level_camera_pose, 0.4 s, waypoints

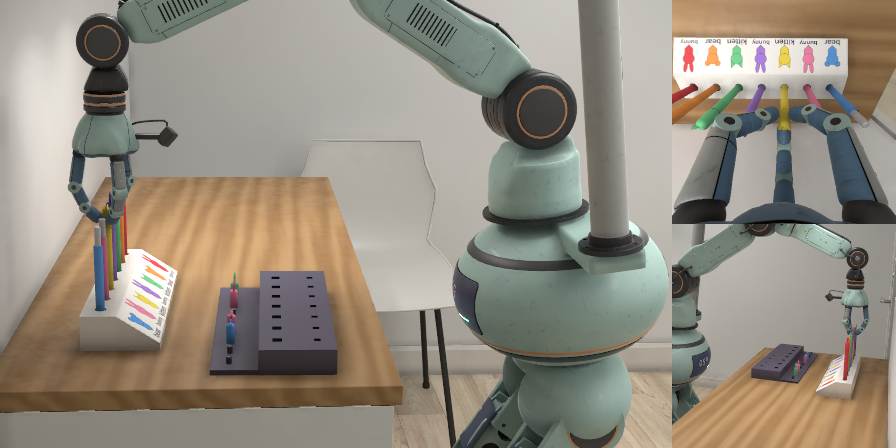R -329 389 1508, -1 100 0, -43 0 -90, 14, tips 0 -15 146, 13 7 146, -13 8 146. Base. Camera 558, 0 26 97, 100 -2 0
R418597627499600500457500410014t500500500i500500500m500500500 B500500500

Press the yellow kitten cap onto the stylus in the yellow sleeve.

R418592627499600500457500410024t500496501i503502500m496502500
